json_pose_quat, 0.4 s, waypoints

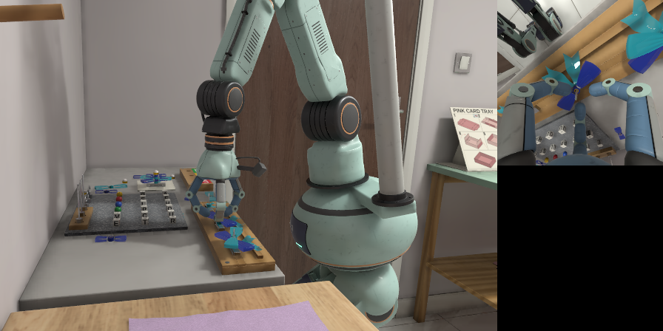R 270 200 38, 1 0 -100, 84 54 1, 30, tips 0 -23 133, 20 12 132, -20 12 132. Base. Camera 333 1022 314, -15 -97 -19, -99 14 4
{"arm": {"position": [0.270, 0.200, 0.038], "rotation": [0.002, 0.478, 0.878, 0.002], "gripper": 0.030, "thumb": [0.000, -0.023, 0.133], "index": [0.020, 0.012, 0.132], "middle": [-0.020, 0.012, 0.132]}, "base": [0.000, 0.000, 0.000]}

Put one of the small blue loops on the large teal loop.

{"arm": {"position": [0.287, 0.205, 0.069], "rotation": [0.003, 0.457, 0.890, 0.003], "gripper": 0.065, "thumb": [0.000, -0.040, 0.142], "index": [0.035, 0.020, 0.143], "middle": [-0.035, 0.020, 0.143]}}
